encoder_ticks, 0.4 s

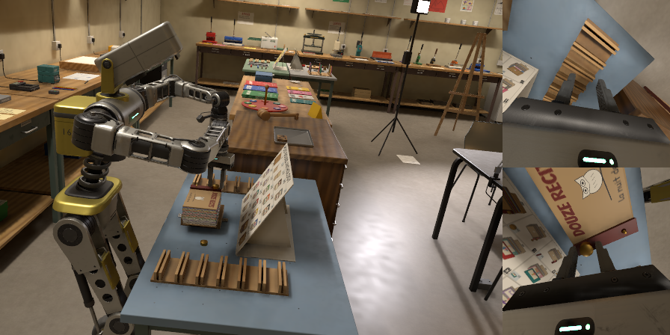R joints 80 1 -87 86 -100 93 8, 391 76 124, 0 0 -100, -97 23 0, 34. L joints 99 79 -98 119 -88 90 60, 360 345 173, 0 0 -100, -36 93 0, 40. Torso joints 438. Base. Camera 507 -1380 742, 0 94 -35, 99 3 10
2964,2061,1063,3029,914,3104,2137,34,3180,2950,929,3397,1046,3072,2734,40,438,0,0,2048

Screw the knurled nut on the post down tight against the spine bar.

2988,2063,1035,3032,936,3078,1561,34,3180,2950,929,3397,1046,3071,2734,40,438,0,0,2048
